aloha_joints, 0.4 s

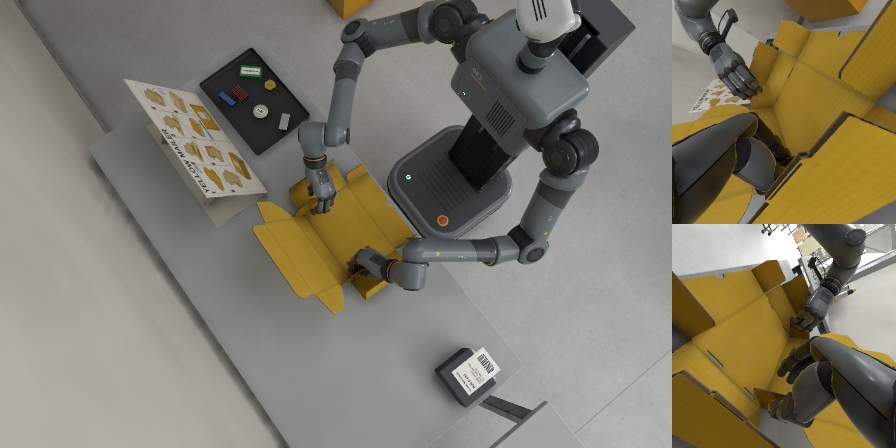R joints 31 46 -33 107 67 -59 -51, 605 -112 85, 43 0 -90, 4 100 2, 34, tips 17 21 123, 26 72 125, 6 72 124, -15 72 121. L joints 23 30 -21 101 58 -68 -64, 617 130 52, 45 0 -89, -4 100 -2, 0, tips 17 -34 123, 24 -49 124, 6 -50 124, -13 -51 121. Torso joints 613. Base. Camera 792 248 1511, -13 -18 -97, -81 58 0
[0.410, 0.528, -0.359, 1.771, 1.005, -1.193, -1.123, 0.00, 0.017, -0.034, 0.123, 0.024, -0.049, 0.124, 0.006, -0.050, 0.124, -0.013, -0.051, 0.121, 0.548, 0.797, -0.584, 1.875, 1.169, -1.038, -0.895, 0.36, 0.017, 0.021, 0.123, 0.026, 0.072, 0.125, 0.006, 0.072, 0.124, -0.015, 0.072, 0.121, 0.613, 0.000, 0.000, 0.000]

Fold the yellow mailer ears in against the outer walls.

[0.409, 0.525, -0.362, 1.758, 1.007, -1.189, -1.128, 0.00, 0.021, -0.047, 0.120, 0.024, -0.045, 0.123, 0.006, -0.046, 0.121, -0.013, -0.050, 0.120, 0.471, 0.897, -0.511, 2.128, 1.138, -1.089, -0.752, 0.36, 0.016, 0.021, 0.123, 0.026, 0.073, 0.125, 0.006, 0.072, 0.124, -0.015, 0.072, 0.121, 0.612, 0.000, 0.000, 0.000]
